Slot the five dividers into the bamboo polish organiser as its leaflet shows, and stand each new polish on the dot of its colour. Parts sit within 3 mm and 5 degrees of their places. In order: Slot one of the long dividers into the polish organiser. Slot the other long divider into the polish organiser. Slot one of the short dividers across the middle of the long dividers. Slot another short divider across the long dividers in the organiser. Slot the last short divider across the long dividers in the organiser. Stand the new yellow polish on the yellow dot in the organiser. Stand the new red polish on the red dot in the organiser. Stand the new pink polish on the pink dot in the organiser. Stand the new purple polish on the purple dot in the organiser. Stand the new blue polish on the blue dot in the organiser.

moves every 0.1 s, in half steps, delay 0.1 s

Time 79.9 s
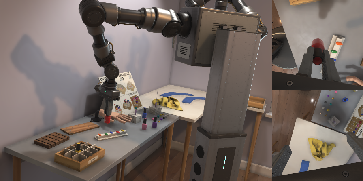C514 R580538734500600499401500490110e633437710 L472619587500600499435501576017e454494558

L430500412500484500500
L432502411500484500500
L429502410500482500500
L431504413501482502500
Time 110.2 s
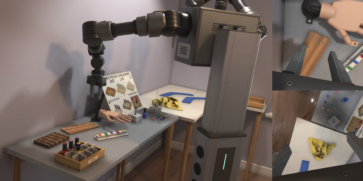C514 R579538733500600500401500490110e633437710 L454619670501600501587500450044e448523615

L571490593
L576492587
L580494582
L585496579e538498590
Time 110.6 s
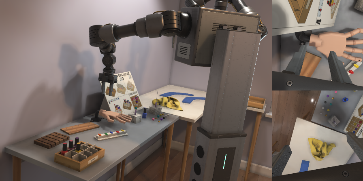C514 R579538734500600500401500490110e633437710 L469618688501600501587500450044e455527634

L589498576e544490595
L593500572e549488592
L596502565e555496586
L601504562
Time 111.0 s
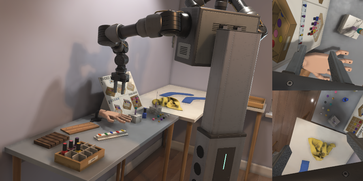C514 R580538734500600500401500490110e633437710 L488618703501600501587500450044e465525653

L603508558500500500500
L604514552e573510574
L604518548e577504572
L605524542
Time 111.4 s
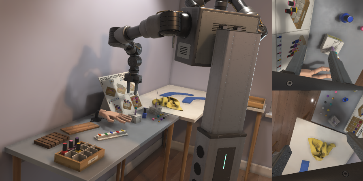C514 R579538733500600500401500490110e633437710 L512621716500600500587500450044e479527668

L603532536498500501500
L590542526
L571548519
L544548510
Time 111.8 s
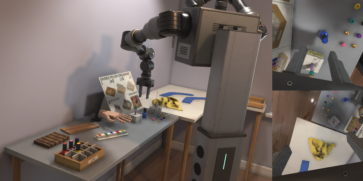C514 R580538734500600500401500490110e634437710 L528629721500600499587500450044e496533677

L522540505
L507526500
hold
hold
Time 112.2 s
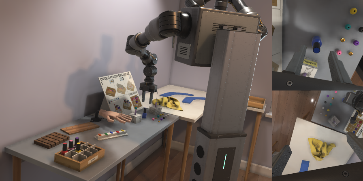C514 R579538734500600500401500490110e634437710 L531635721500600500587500450044e500536678

hold
L496510493
L492522484
L491538482
L494546487
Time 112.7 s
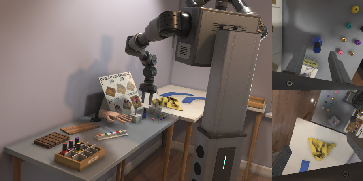C514 R580538734500600500401500490110e634437710 L530638719500600500587500450044e499539676

L497546495
L501542497
L500534500503500501500
L502526499
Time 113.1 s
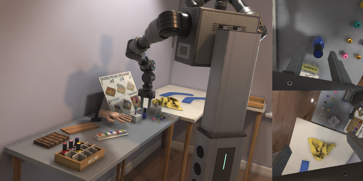C514 R580538734500600500401500490110e634437710 L530648718500600500587500450044e503544675

hold
L500504500
hold
hold
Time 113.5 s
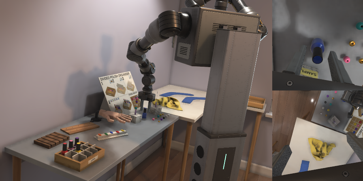C514 R579538733500600500401500490110e634437710 L529649718500600501587500450044e503545675

hold
L500500500500500500460
L500500500500500500460
L500500500500500500461
hold
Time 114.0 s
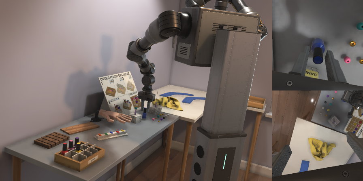C514 R580538734500600500401500490110e634437710 L529650718500600501587500450018e503545675

hold
hold
L499490498
L499472498
L494448499500496500500
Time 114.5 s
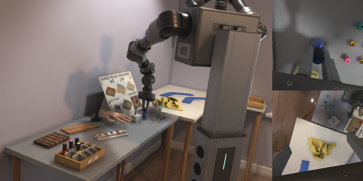C514 R580538734500600500401500490110e634437710 L529648718500600501587501450017e502544675

L485428498500492500500
L463420490499486498500
L441418485499482498500
L420426478497480499500
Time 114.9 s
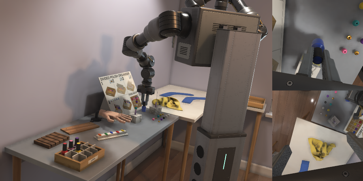C514 R580538734500600499401500490110e634437710 L524634717500600501590500457017e490535673

L406436472498480501500
L403448467500478500500
L400458462500478500500
L400466454500478500500
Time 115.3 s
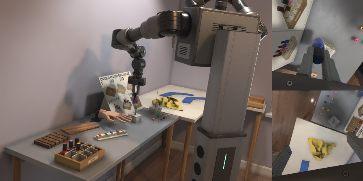C514 R579538734500600499401500490110e634437710 L505621711500600501596500471017e474527662

L401470449500476500500
L404474445500476500500
L403480441497476499500
L406484434497476499500
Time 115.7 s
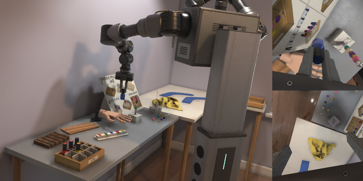C514 R579538734500600499401500490110e634437710 L485615701500600501599500487017e460523647

L410486429500476500500
L413490423500474500500
L418492419500474500500
L424494413500474500500e467482410
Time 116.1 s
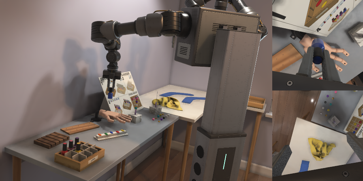C514 R579538734500600499401500490110e634437710 L466613686500600500600500506017e451520629

L429498407500474500500e471480409
L437500405500474500500
L442500402500474500500
L449502397500474500500
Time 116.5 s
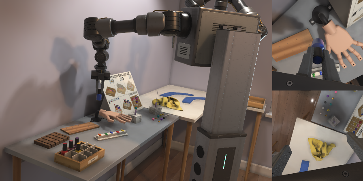C514 R579538734500600499401500490110e634437710 L452612666500600501597500524017e446516609

L455504396500474500500
L462506391500474500500
L468506390500474500500
L476506387500474500500
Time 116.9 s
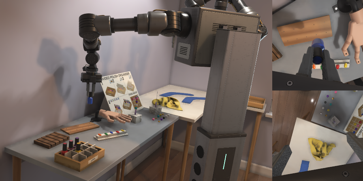C514 R579538733500600499401500490110e634437710 L442614644500600501591499542017e445512589

L483508388500474500500
L491510385500474500500
L497510383500476500500
L502510383500476500500
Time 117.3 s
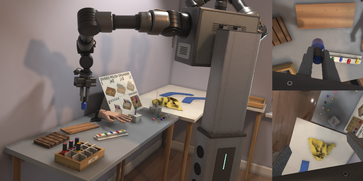C514 R579538734500600499401500490110e634437710 L439616618500600501580500560017e448506572

L508512386500476500500
L515514386500476500500
L519514388500476500500e525468442
L524514388500476500500e524472449
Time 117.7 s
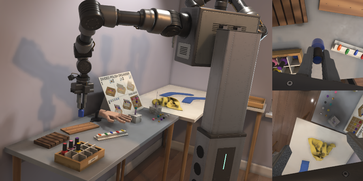C514 R579538733500600499401500490110e634437710 L441618597500600501570500571017e453499559

L528516390500476500500e523474457
L532516397500476500500e519478467
L532520409500478500500e514486477
L525522432500482500500e507498489
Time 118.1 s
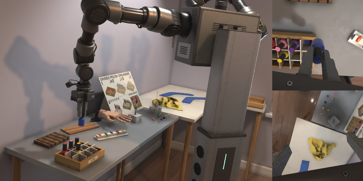C514 R579538733500600500401500490110e633437710 L447622575500600501557500582017e457494552

L517524459500486500500
L508520483500490500500
hold
hold
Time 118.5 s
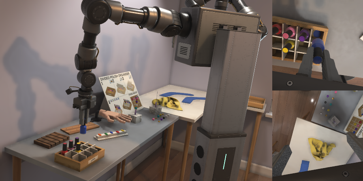C514 R579538733500600500401500490110e634437710 L450626567500600501549499587017e457496552

hold
hold
hold
L499514503
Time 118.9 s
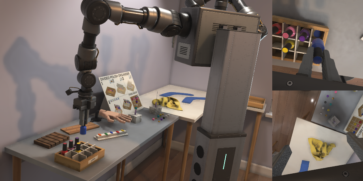C514 R580538733500600500401500490110e634437710 L450626567500600501549499587017e457496552

L499530503498500501500e483522532
L498542501e477534546
L500546500e476534544
L500546500e482540540
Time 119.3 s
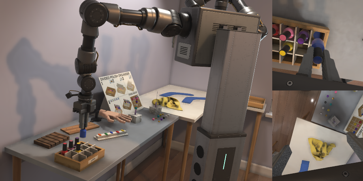C514 R579538734500600500401500490110e634437710 L450633568500600500549500587017e453502560

L502544499
L502540499
L500536500
L500530500
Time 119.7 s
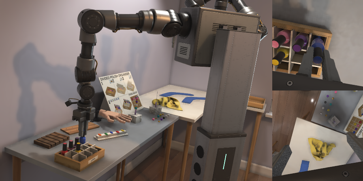C514 R579538733500600500401500490110e634437710 L450642568499600500549500587017e450510567

L500524500
L501514502
L502508499
hold
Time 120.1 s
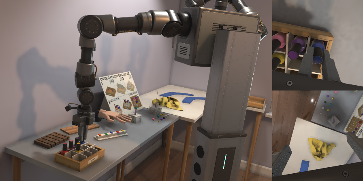C514 R579538734500600500401500490110e634437710 L450646568499600500549500587017e450514569

L502502499500500500512
hold
hold
hold
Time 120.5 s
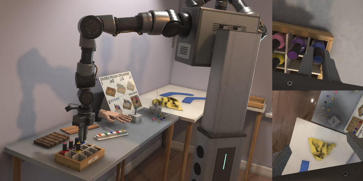C514 R580538734500600500401500490110e634437710 L450647568499600500549500587029e450514569

hold
hold
hold
hold
L500484500
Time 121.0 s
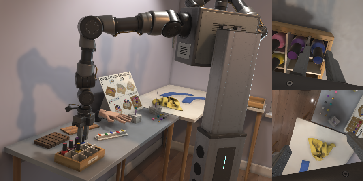C514 R580538734500600500401500490110e634437710 L450647568499600500549500587029e450514569

L500466500
L500446500
L506432501500500500537
L517420504
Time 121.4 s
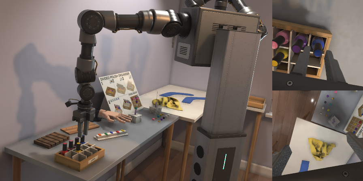C514 R579538733500600500401500490110e633437710 L450635568499600500549501587042e452504562

L529416508
L538426516e521434463
L544446517
L540466515
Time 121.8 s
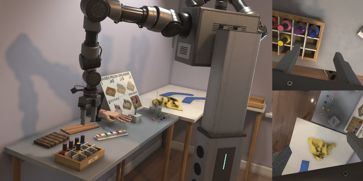C514 R580538733500600500401500490110e633437710 L457622570499600500549501587066e456491554

L534480512
L519490507
hold
hold
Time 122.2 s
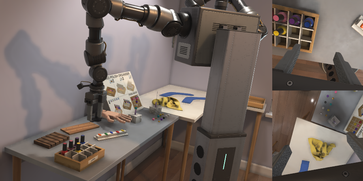C514 R579538733500600500401500490110e633437710 L462619572499600500549500587066e457489553

hold
hold
hold
hold
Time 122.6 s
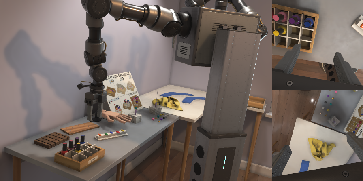C514 R579538734500600500401500490110e633437710 L462619572499600500549500587066e457489553

hold
hold
hold
hold
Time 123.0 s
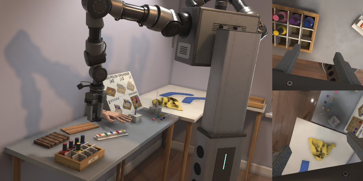C514 R579538733500600500401500490110e633437710 L462619572499600500549500587066e457489553

done
